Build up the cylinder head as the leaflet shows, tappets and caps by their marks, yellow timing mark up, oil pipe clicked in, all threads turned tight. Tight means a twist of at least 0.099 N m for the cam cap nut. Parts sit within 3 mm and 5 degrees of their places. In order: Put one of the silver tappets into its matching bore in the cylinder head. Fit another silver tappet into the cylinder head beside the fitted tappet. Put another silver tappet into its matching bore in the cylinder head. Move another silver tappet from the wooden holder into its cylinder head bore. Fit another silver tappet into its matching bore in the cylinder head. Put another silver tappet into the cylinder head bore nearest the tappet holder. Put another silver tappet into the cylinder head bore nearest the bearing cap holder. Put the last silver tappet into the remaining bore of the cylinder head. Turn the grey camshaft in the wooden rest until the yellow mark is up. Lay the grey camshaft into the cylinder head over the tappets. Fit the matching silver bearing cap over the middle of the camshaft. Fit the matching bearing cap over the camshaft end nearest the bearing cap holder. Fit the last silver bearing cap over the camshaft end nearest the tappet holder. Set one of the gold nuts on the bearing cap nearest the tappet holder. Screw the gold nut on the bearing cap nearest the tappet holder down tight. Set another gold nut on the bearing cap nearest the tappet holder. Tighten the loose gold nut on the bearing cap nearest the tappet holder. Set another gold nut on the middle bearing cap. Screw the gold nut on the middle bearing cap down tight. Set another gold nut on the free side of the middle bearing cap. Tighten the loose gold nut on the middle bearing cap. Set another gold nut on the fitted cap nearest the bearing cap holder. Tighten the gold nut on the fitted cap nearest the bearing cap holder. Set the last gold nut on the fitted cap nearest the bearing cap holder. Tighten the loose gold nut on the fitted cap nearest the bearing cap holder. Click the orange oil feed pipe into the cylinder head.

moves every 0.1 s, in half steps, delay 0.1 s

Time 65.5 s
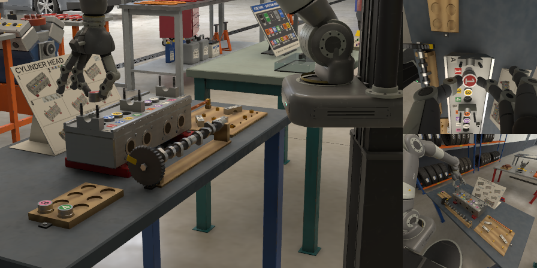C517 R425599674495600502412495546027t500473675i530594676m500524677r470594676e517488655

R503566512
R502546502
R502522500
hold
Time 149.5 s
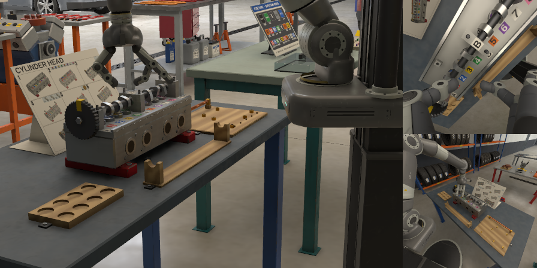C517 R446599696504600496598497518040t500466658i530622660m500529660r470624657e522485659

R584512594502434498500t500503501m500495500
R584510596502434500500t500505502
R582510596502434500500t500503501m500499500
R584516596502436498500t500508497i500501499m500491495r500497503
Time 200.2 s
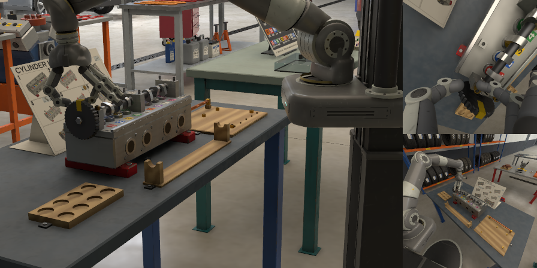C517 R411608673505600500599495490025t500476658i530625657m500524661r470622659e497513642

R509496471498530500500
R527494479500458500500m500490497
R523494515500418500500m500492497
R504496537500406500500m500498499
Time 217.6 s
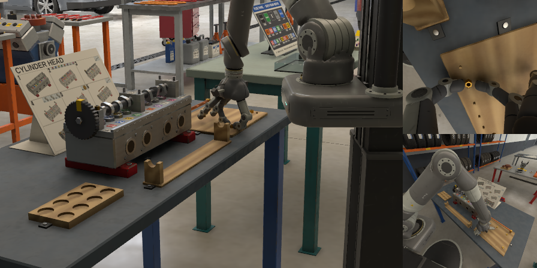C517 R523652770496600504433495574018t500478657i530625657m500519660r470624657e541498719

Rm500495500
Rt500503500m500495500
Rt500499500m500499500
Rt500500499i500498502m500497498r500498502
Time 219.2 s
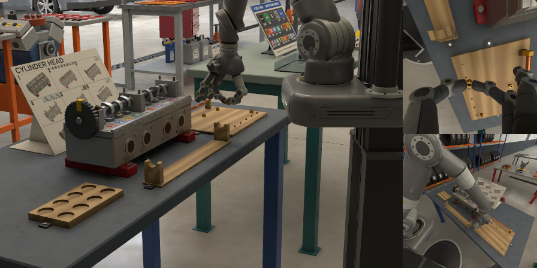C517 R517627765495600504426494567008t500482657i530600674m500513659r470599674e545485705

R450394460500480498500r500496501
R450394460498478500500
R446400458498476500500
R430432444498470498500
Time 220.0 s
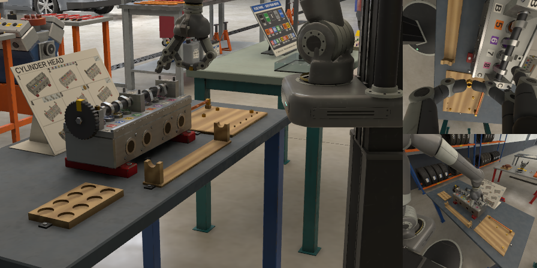C517 R487597740495600502404495529008t500482657i530598675m500513659r470594676e551473682

R402502421500458500500
R404502421500458502500
R406502423498460502500
R411504428498462502500
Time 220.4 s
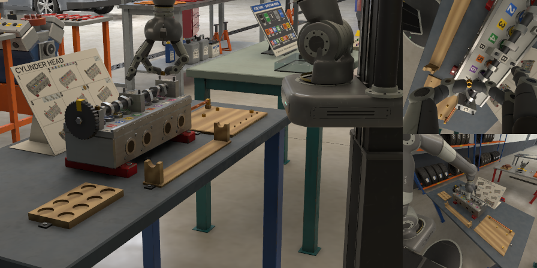C517 R466597723495600500400495497008t500482657i530598675m500513659r470594676e543476680

R419508435500466502500
R447522456500478502500
R478530479500490500500
R494522495
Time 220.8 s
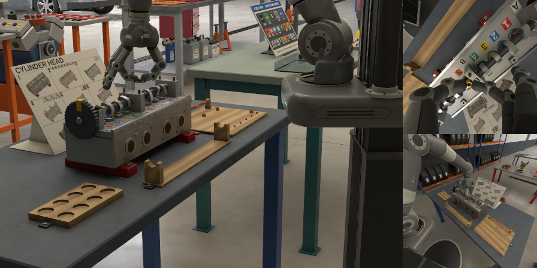C517 R451601710496600499403495476008t500482657i530598675m500513659r470594676e534480680

hold
hold
R502498500500500502500
hold
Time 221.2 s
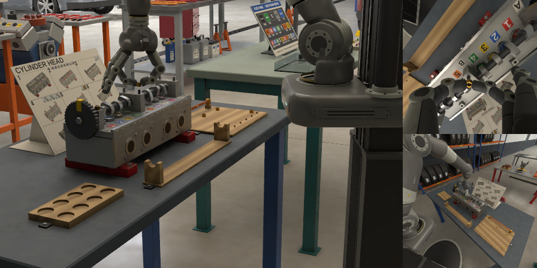C517 R450602710495600499403495475008t500482657i530598675m500513659r470594676e532481681

hold
R500510502
R502518502
R502518500
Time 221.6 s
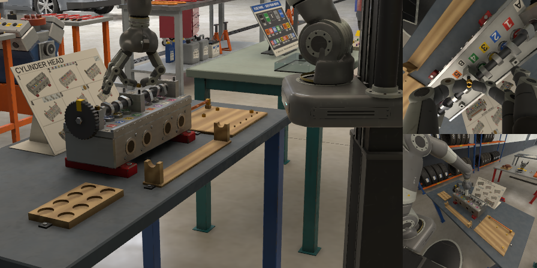C517 R451604710495600499403495475008t500482657i530598675m500513659r470594676e532481681

R500514500
R500512500
R498512500500506500500
R498506500500538500500
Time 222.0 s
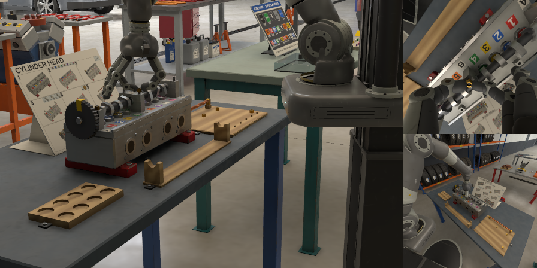C517 R451607710495600499403495476008t500482657i530598675m500513659r470594676e531482681

R500502502500574500500
R500502502500588500500
R500502502500590500500
R500502502500590500500
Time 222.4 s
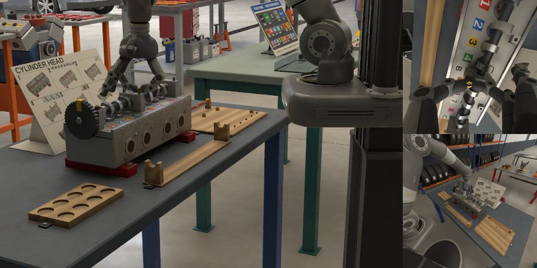C517 R451607711495600502405495530008t500482657i530598675m500513660r470594676e529482678

R500502502500590500500
R500502502500590500500
R500502502500582500500
R500502502500550500500
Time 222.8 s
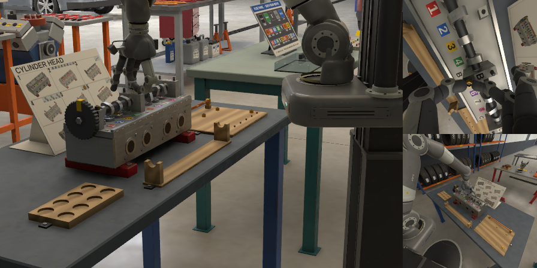C517 R451607711497600504446495584008t500482657i530598675m500513660r470594676e526483671

R498502502500518500500
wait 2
Rt500503498m500495498
Rt500501499m500498499
Rt500499500m500501500
R500500502t500498500m500502500
Rt500497500m500504500
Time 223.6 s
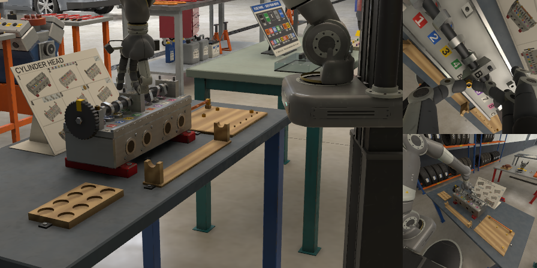C517 R451607711498600505459495591010t500481657i530598675m500514660r470594676e525483670

Rt500496500m500505500
Rt500494500i500513492m500506500r500514493
Rt500495501i500519488r500520489
Rt500499501i500520487
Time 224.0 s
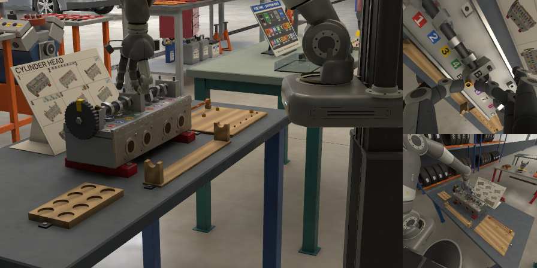C517 R451607711498600505459495591020t500476657i530604672m500519660r470601673e525483670

Ri500514490r500517488
R498500498500492500500i500509493m500501500
R498496498500460500500i500505495r500509493
R498492498500426500500i500503497r500505496
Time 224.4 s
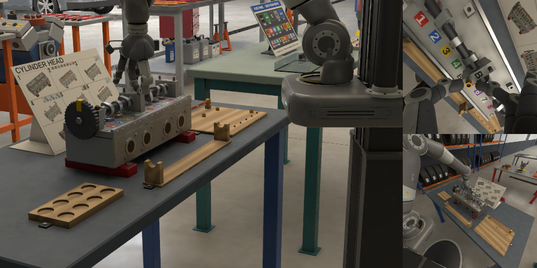C517 R450607711497600504447495584022t500476658i530622660m500521660r470621660e526483671

R490494485500412500500i500504496
R485498470500410500500i500505496
R511504475500406500500r500501499
R544508489500406500500i500504496
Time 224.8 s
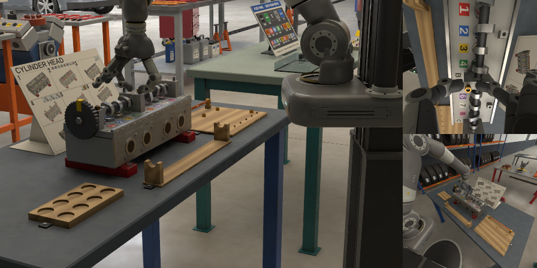C517 R449606706495600502408495538022t500476658i530623659m500522660r470624658e528482674

R536506500500464500500i500501499
R505502507500544500500
R487502509500588500500
R494502513500602500500
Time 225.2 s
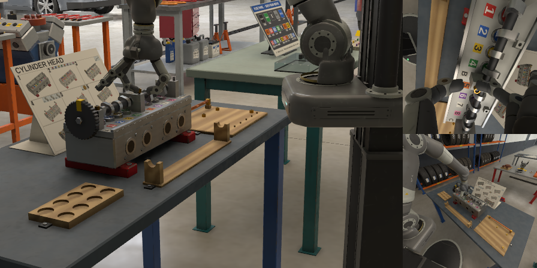C517 R453607706495600502406494533023t500476658i530625657m500522660r470624657e531480675

R506500515500604500500
R515500510500602500500
R519500496498596500500m500494499
R502498502500536500500m500493498
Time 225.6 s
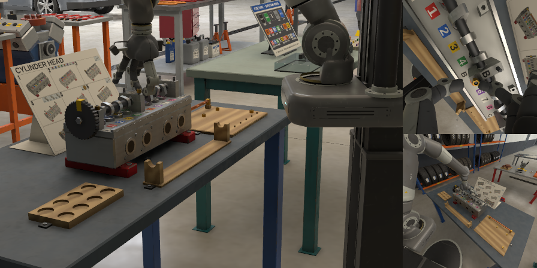C517 R454607708498600505456495590027t500476658i530625657m500526661r470624657e528481669

R479494522500458500500m500493498
R469494523500414500500m500494498
R471496491500396500500m500497499
R486500464500390500500m500501500
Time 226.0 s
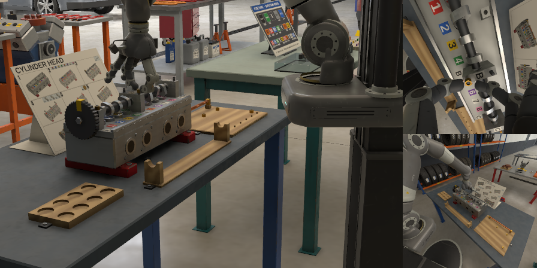C517 R450606711496600503428495569020t500476658i530625657m500519660r470624657e527482672

R521504472500394500500m500503501
R545508491500414500500
R528504503500488502500
R497502508500564500500
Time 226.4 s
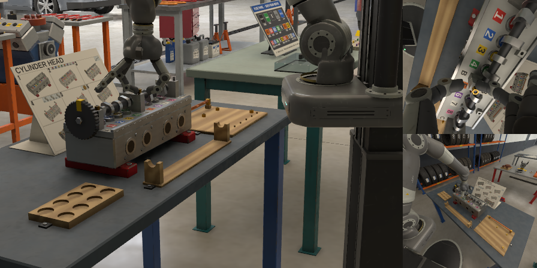C517 R455607706494600501401494514022t500476658i530625657m500522660r470625657e532480676

R487502509500596498500
R496502514500602500500e486506482
R510500515500602500500
R517500506500602500500m500496499
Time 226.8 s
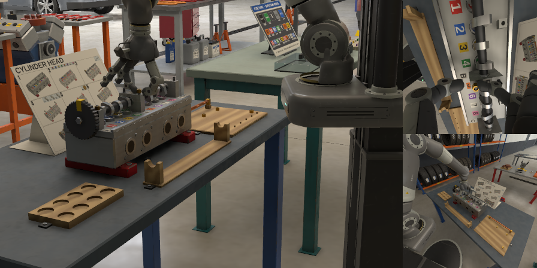C517 R452608707496600504429494571027t500476658i530625657m500526662r470625657e529481672

R513500495500584500500m500494497
R495496508500512500500m500493497
R477492528500440500500m500493497
R470492515500406500500m500494497
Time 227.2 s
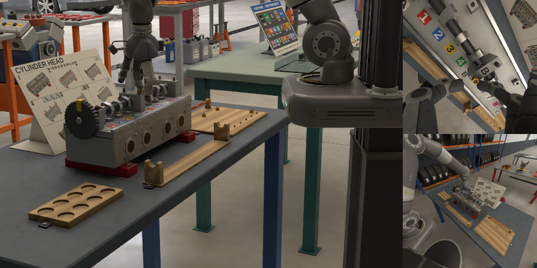C517 R453607710498600505454495589023t500476658i530625657m500522660r470624657e528481669

R470498479500394500500m500499500
R496502463500392500500m500502501
R533506477500396500500
R543508497500432502500
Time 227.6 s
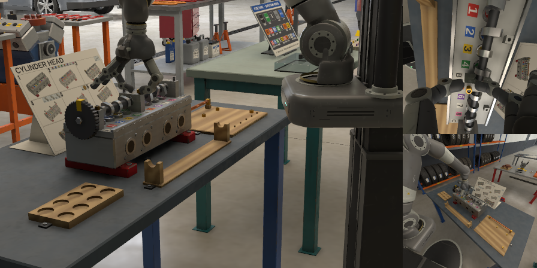C517 R452607706495600501402495518021t500476658i530625657m500521660r470625657e531481676

R517504506500512502500
R493502507500576500500
R491502511500600498500
R502500516498604500500
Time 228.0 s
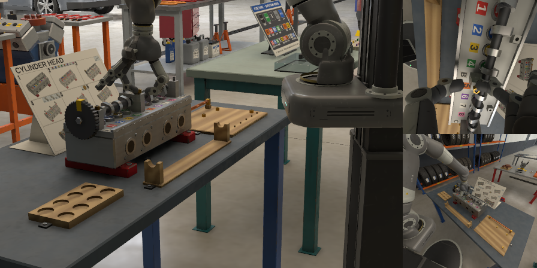C517 R453608706495600503410494544023t500476658i530625657m500522660r470625657e531480675

R513500513500602500500
R518502500500602500500
R508498497500564500500m500494498
R489494513500486500500m500493498
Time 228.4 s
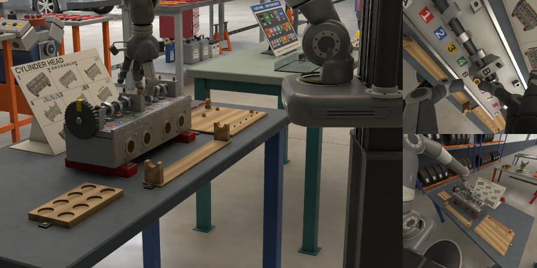C517 R455608708498600505463494593027t500476658i530625657m500526662r470625657e528481669

R475492529500428500500m500493497
R469494505500402500500m500495498
R475498469500392500500m500500499
R506504466500394500500m500502501
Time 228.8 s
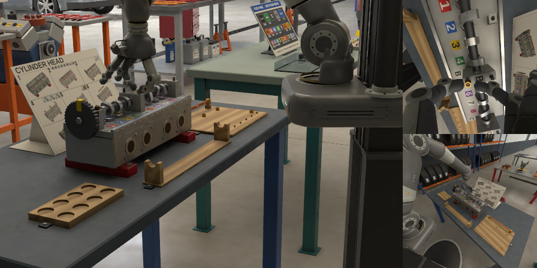C517 R449607709496600503420495559020t500476658i530625657m500519659r470625657e527482673

R540508484500400500500
R538508500500454500500
R509502507500538500500
R489502507500586500500
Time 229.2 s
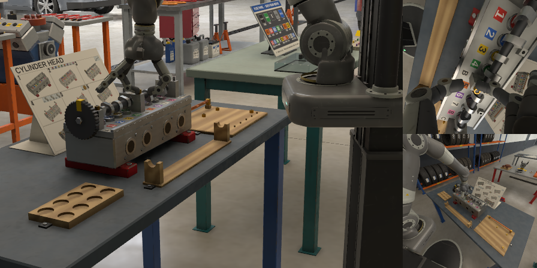C517 R455608706495600501401494515023t500476658i530625657m500522660r470625657e532480677

R494502513500600500500
R504500517500604500500
R515500510500604500500
R519502496498600500500m500494498
